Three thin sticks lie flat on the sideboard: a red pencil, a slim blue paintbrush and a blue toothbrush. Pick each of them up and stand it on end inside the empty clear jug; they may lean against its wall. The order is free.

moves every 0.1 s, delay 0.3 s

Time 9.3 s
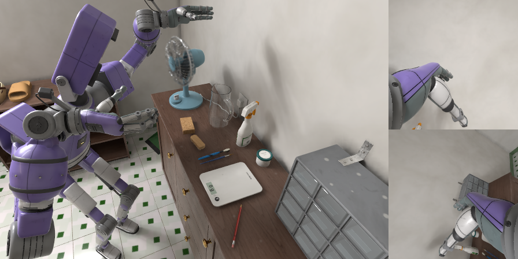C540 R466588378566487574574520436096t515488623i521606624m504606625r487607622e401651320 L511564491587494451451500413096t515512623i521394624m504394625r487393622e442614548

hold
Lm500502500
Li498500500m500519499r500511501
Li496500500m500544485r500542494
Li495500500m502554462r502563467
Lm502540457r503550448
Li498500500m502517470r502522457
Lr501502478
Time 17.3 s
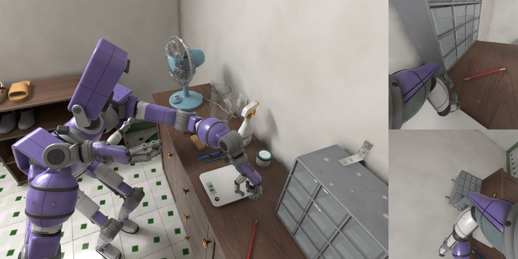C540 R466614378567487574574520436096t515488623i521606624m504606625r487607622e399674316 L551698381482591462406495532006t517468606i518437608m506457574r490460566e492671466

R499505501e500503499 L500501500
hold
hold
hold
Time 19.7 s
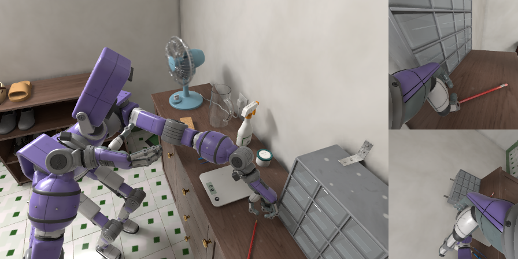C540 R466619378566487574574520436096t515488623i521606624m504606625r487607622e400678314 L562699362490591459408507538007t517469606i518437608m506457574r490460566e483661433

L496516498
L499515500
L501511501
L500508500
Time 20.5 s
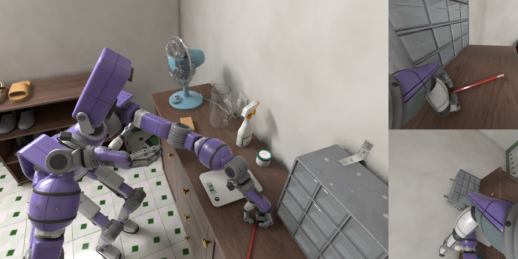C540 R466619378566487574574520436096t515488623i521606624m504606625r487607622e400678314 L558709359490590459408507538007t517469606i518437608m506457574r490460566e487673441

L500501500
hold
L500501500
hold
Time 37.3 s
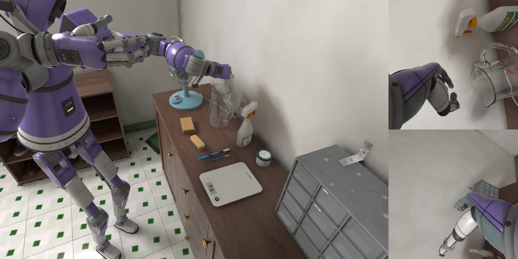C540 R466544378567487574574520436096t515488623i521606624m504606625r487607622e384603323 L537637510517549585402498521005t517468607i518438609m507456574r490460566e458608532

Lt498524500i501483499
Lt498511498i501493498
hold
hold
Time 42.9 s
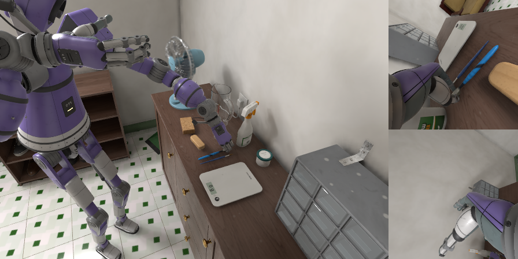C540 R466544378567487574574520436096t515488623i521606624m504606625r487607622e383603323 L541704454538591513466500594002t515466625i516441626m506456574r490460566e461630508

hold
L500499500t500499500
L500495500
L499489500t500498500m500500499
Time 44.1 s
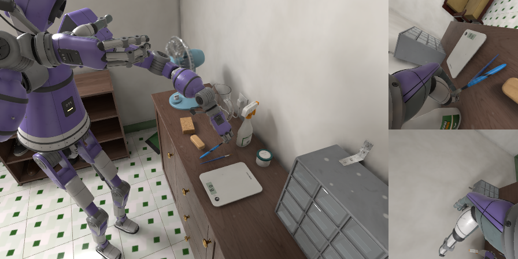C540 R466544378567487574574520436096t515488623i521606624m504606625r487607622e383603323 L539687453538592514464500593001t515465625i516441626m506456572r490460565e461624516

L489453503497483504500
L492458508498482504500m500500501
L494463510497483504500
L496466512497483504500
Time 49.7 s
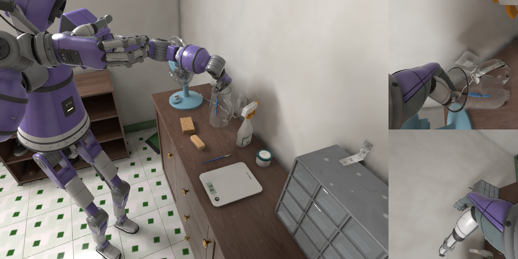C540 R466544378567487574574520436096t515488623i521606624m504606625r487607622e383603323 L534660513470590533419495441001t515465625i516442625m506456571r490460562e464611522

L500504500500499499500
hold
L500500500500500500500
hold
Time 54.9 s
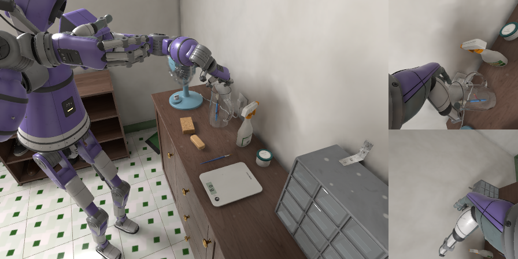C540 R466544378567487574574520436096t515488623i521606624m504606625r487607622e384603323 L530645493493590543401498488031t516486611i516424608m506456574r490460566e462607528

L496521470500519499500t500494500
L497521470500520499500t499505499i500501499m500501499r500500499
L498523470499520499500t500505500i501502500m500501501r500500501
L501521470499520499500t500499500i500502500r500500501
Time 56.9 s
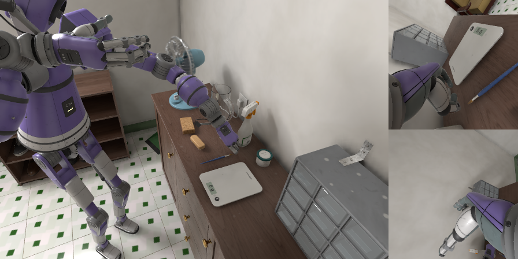C540 R466544378567487573574520436096t515488623i521606624m504606625r487607622e384603323 L547694441543589515461503592009t518470606i518436607m506457574r490460566e467622503

hold
L500500500
L500501501
L498506504500501500500
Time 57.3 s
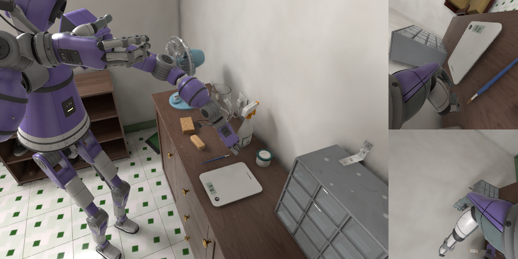C540 R466544378567487574574520436096t515488623i521606624m504606625r487607622e384603323 L548696442543589514463504593008t518470606i518436607m506457574r490460566e468623501

L496511508500502500500
L495515511500503500500
L496516510500503500500
L497517506
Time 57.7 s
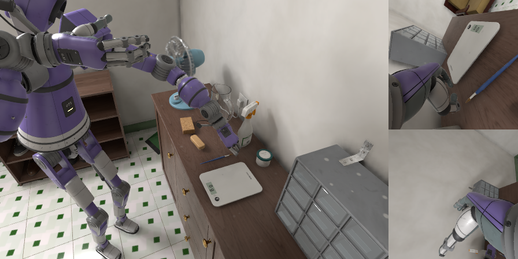C540 R466544378567487574574520436096t515488623i521606624m504606625r487607622e384603323 L547698443543589513464504593008t518470606i518436607m506457574r490460566e468623501

L498516502
L500513501
L500511501
L500509500
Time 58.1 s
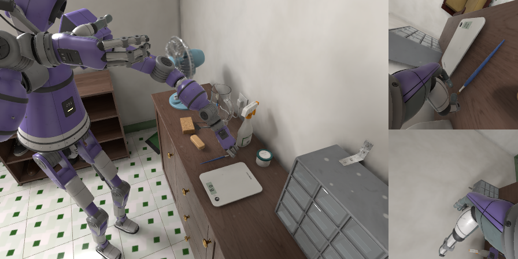C540 R466544378567487574574520436096t515488623i521606624m504606625r487607622e384603323 L546704446544589512467503594008t518470606i518436607m506457574r490460566e466625501

L500507500
hold
hold
hold
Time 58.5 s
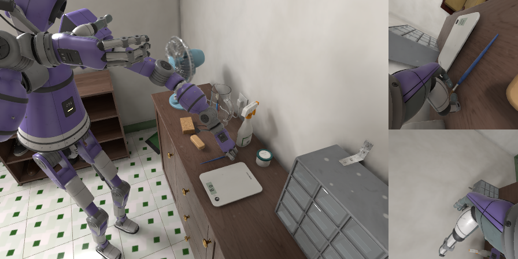C540 R466544378567487574574520436096t515488623i521606624m504606625r487607622e384603323 L546709446544589512467504594008t518470606i518436607m506457574r490460566e465628498

Lt500496501i500504501
hold
Li500505500
Lt501498500i501505500
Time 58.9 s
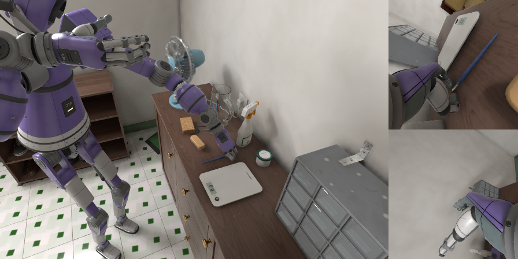C540 R466544378567487574574520436096t515488623i521606624m504606625r487607622e384603323 L546709446544589512467503594008t517470606i518436607m506457574r490460566e465629498

Li501505500
Lt501498500i501505500
Lt500498500i500505500
Lt500497500i500505500
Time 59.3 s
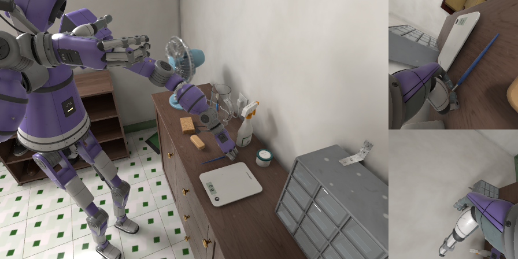C540 R466544378567487574574520436096t515488623i521606624m504606625r487607622e384603323 L546709446544589512467504594001t517465606i518441608m506457574r490460566e465629498

Li500504500
Lt500501500i500500499
Li500500499m500500498r500500498
hold
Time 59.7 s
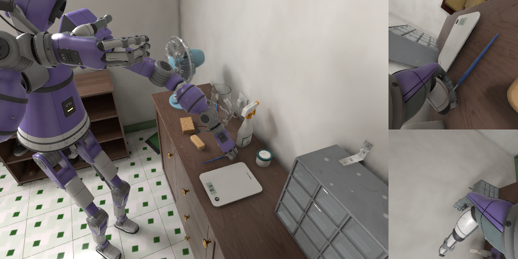C540 R466544378567487574574520436096t515488623i521606624m504606625r487607622e384603323 L546709446544589512467504594000t517464606i519446608m506457574r490460566e465629498

Lt500499500i500502500m500500498
hold
hold
L499497500
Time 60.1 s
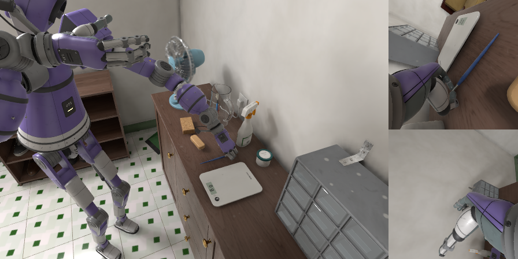C540 R466544378567487574574520436096t515488623i521606624m504606625r487607622e384603323 L546709446544589512467504594000t517464606i519445607m507457572r490460564e465629498

L499491500
L499483500
L497477499e504484516
L496472498500499500500
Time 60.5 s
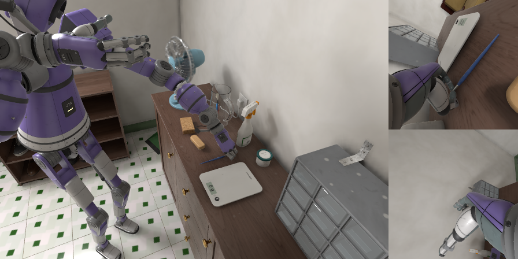C540 R466544378567487574574520436096t515488623i521606624m504606625r487607622e384603323 L546708446544589512467503594000t517464606i519446608m507457572r490460564e465628498

L495465498499498500500t501499499m500500499r500499499
L493459498499496501500
L492455497499495502500r500500499
L490452497499491503500t500499500
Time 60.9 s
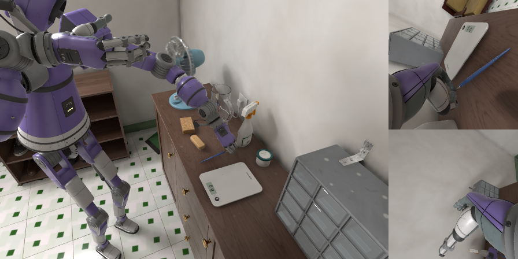C540 R466544378567487574574520436096t515488623i521606624m504606625r487607622e384603323 L545698445544589513466504594000t517464606i519446608m507457572r490460564e467623505

L488453499498488505500
L488452505497485505500
L489453514497484505500e498480518
L490457521497483506500
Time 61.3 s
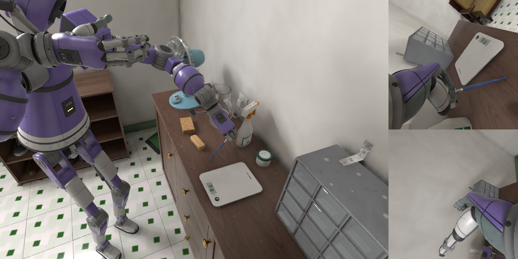C540 R466544378567487574574520436096t515488623i521606624m504606625r487607622e384603323 L541678445540590515456504590000t518463606i519446608m507457571r490459563e466617514

L492457525497483506500
L493461527498484506500
L494465526498485505500
L495468524498486505500
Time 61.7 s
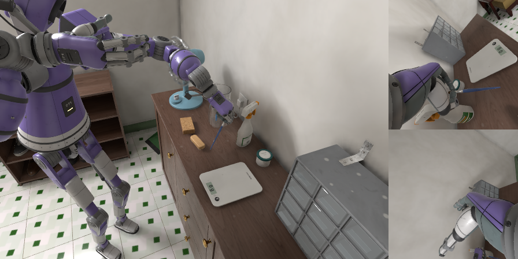C540 R466544378567487574574520436096t515488623i521606624m504606625r487607622e383603323 L536658452529594519435504576000t518463606i519446608m507457571r490459563e465609522

L495474521498488505500
L497478518498490503500
L497484514499493502500
L498489510500495502500
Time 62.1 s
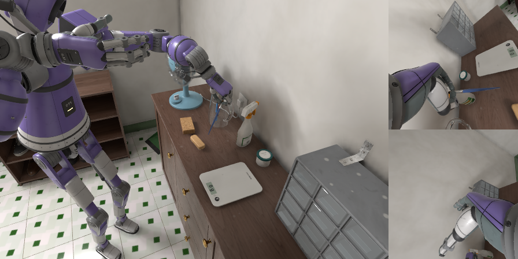C540 R466544378567487574574520436096t515488623i521606624m504606625r487607622e383603323 L533644462518596521420502561000t518463606i519446608m507457571r490459563e462603528

L499493507500497502500
L500496503
hold
L500500500
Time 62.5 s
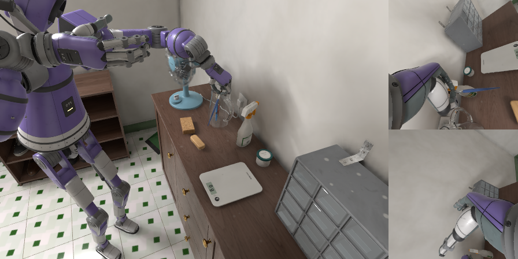C540 R466544378567487574574520436096t515488623i521606624m504606625r487607622e383603323 L531637468513597521415500552000t518463606i519446608m507457571r490459563e461599531

hold
L500499501500499500500
L501493505502497499500
L502484510504494498500i500502499
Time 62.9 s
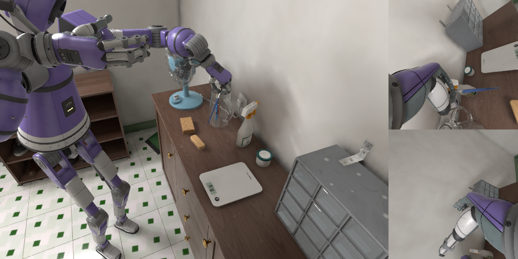C540 R466544378567487574574520436096t515488623i521606624m504606625r487607622e384603323 L531637468513597521415500552000t518463606i519446608m507457571r490459563e461599531

L502477514506492498500
L502473517507490498500
L502471521508488497500e504488497
L503470524510486497500e504487497
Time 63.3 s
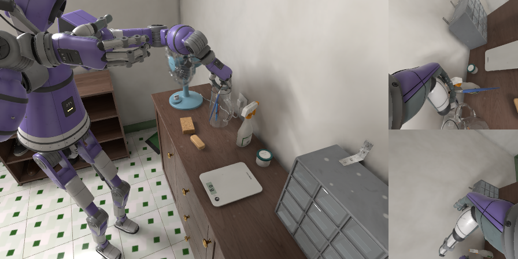C540 R466544378567487574574520436096t515488623i521606624m504606625r487607622e384603323 L532632472513596525411500546000t518463606i519447608m507457571r490459563e461598531

L503472527511485497500
L503476528511485496500
L504482530511485496500
L504488531511485496500
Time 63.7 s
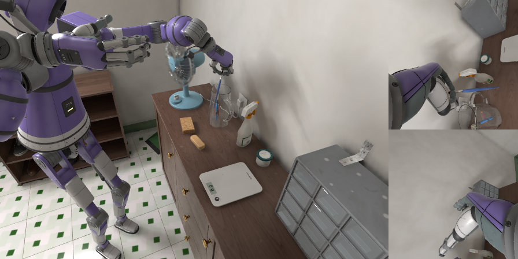C540 R466544378567487574574520436096t515488623i521606624m504606625r487607622e384603323 L533620482511591539404499529000t518464606i519447608m507457571r490459563e463593530

L504493531511485497500
L504498532511486497500
L504501533510487497500
L503503532508489497500
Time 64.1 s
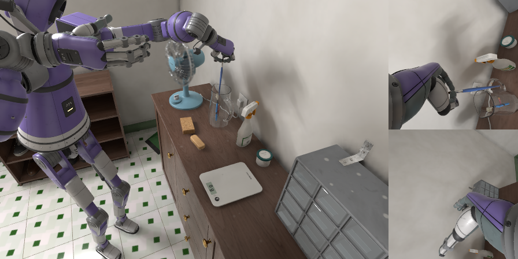C540 R466544378567487574574520436096t515488623i521606624m504606625r487607622e384603323 L534612495505584555400502507000t518464606i519447608m507457571r490459563e464591529

L503503528506492498500
L503504523504495499500
L502503516502498499500
L501503510501499499500
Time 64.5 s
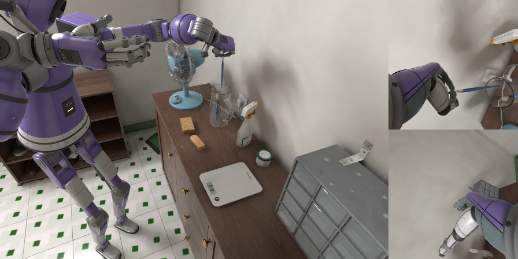C540 R466544378567487574574520436096t515488623i521606624m504606625r487607622e384603323 L535612510498576565401506489000t518464606i519447608m507457571r490459563e463591530

hold
L500501501
hold
hold
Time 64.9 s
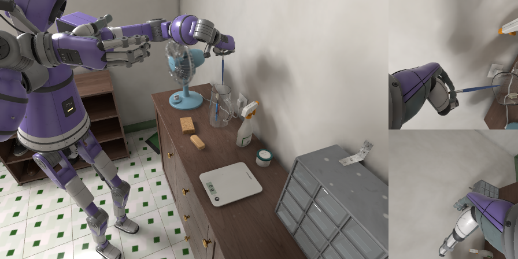C540 R466544378567487574574520436096t515488623i521606624m504606625r487607622e384603323 L536613516496574567401508486000t518464606i519447608m507457571r490459563e461592532

L500510499501498500500
L499520498502495499500
L499528497503494498500e504507494
L499531497503493498500
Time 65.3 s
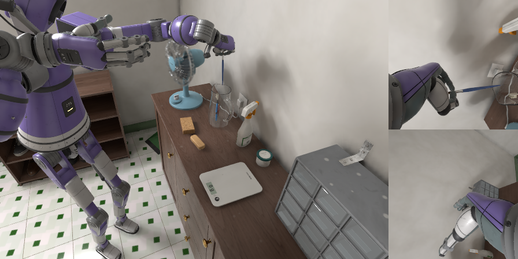C540 R466544378567487574574520436096t515488623i521606624m504606625r487607622e384603323 L536614516496574567401508486000t518464606i519447608m507457571r490459563e461592532

L500534497502492499500
L502539497501491499500
L503538498501491499500
L502538499501492500500
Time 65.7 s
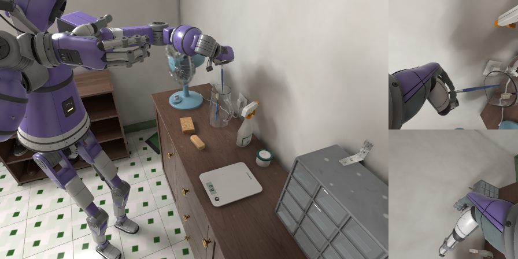C540 R466544378567487574574520436096t515488623i521606624m504606625r487607622e384603323 L535626515491571570403511476000t518464606i519447608m507457571r490459563e463595530

L501535499500494500500
L500532499499496500500
L500527499500498500500
L500523500500499500500e501506495
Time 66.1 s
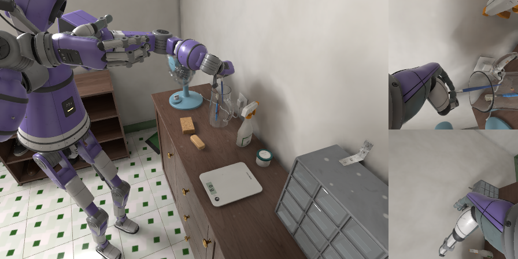C540 R466544378567487573574520436096t515488623i521606624m504606625r487607622e384603323 L536642514482570569407511465000t518464606i519447608m507457571r490459563e466602523

L500520500
L500516500
L499512500
L500508500
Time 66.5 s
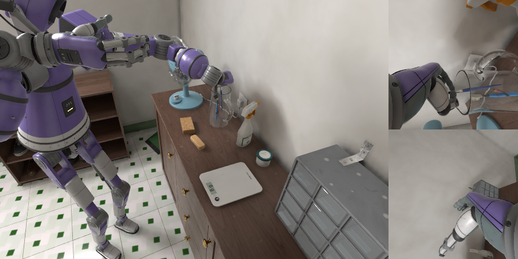C540 R466544378567487574574520436096t515488623i521606624m504606625r487607622e384603323 L536654514480570568408511461000t518464606i519447608m507457571r490459563e467607520

hold
L500501500
hold
hold
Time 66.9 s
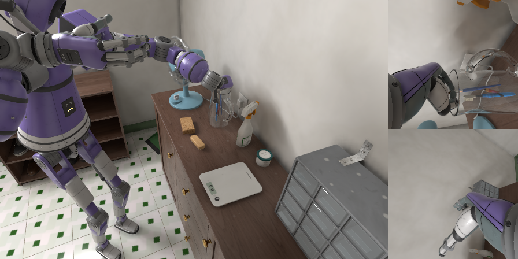C540 R466544378567487574574520436096t515488623i521606624m504606625r487607622e384603323 L536658514480571568408511461000t518464606i519447608m507457571r490459563e467609519

Li500501500
L500499500t500499500i500501500
Lt500501500i500499500
Lt500502500i500498500
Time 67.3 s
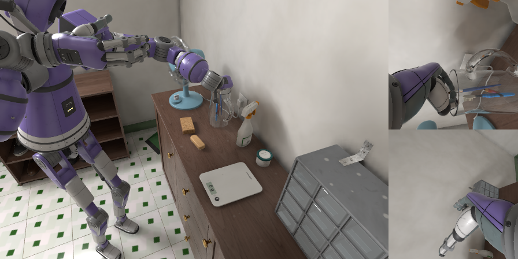C540 R466544378567487574574520436096t515488623i521606624m504606625r487607622e384603323 L536658514480571568408511462000t518464606i519447608m507457571r490459563e467609519

Lt500503500i500497499
Lt500505501i499493500m500500501r500500501
Lt500502500m500500502r500500502
Lt500499500i499497500r500500503
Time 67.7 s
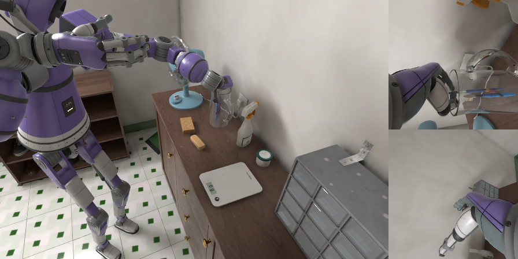C540 R466544378567487574574520436096t515488623i521606624m504606625r487607622e384603323 L536658514480571568408511462000t518464606i519446608m507457571r490459563e467609519

L500495500t500504500i499495500m500500502
L500488501t499509500i499491500
L500480503
L499474505499500499500m500500501
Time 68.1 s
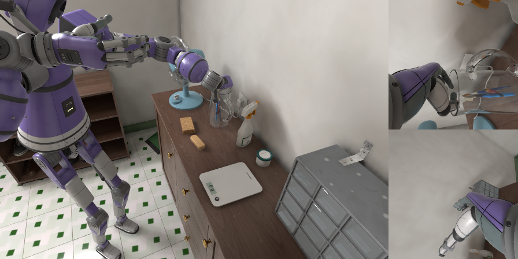C540 R466544378567487574574520436096t515488623i521606624m504606625r487607622e384603323 L536658514480571568408511462003t518467606i518439608m507457572r490459565e467609519

L497469511498500498500t500501500
L495466518497500497500
L493467525496501496500
L492471529495502496500
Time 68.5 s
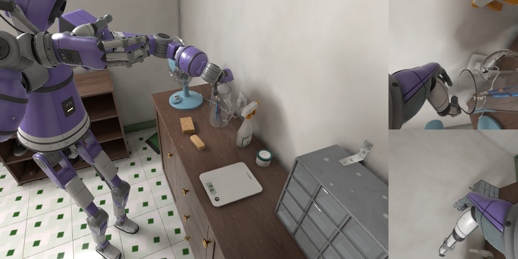C540 R466544378567487574574520436096t515488623i521606624m504606625r487607622e384603323 L536649515481571567408512462017t517476606i517431608m507457574r490459566e466606521

L493477529495502496500
L494484527496501496500
L494489522496501496500
L495492518497501497500
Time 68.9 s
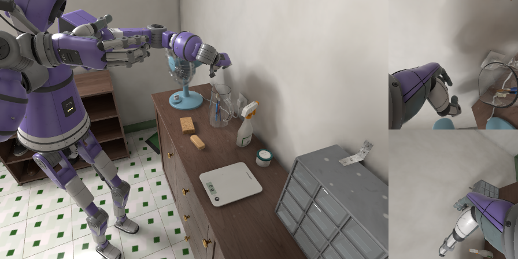C540 R466544378567487574574520436096t515488623i521606624m504606625r487607622e384603323 L533636526487577563408515463016t517475606i517431608m507457574r490459566e460599533

L497496512498500498500
L499499505
hold
hold
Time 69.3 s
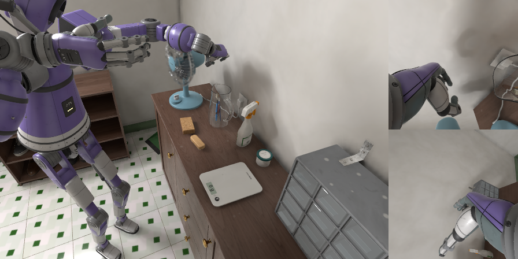C540 R466544378567487574574520436096t515488623i521606624m504606625r487607622e384603323 L531631535492580559409518463016t517475606i517431608m507457574r490459566e452595542

hold
hold
hold
hold
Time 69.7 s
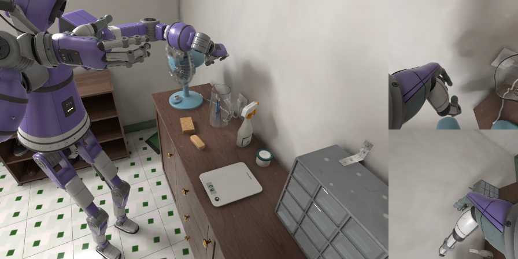C540 R466544378567487574574520436096t515488623i521606624m504606625r487607622e384603323 L531631535492581559409518463016t517475606i517431608m507457574r490459566e451595543

hold
hold
hold
hold
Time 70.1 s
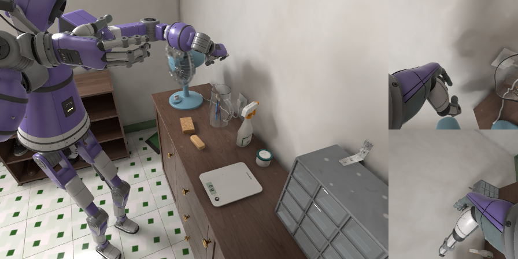C540 R466544378567487574574520436096t515488623i521606624m504606625r487607622e384603323 L531631535492581559409518463016t517475606i517431608m507457574r490459566e451595543

hold
hold
hold
hold
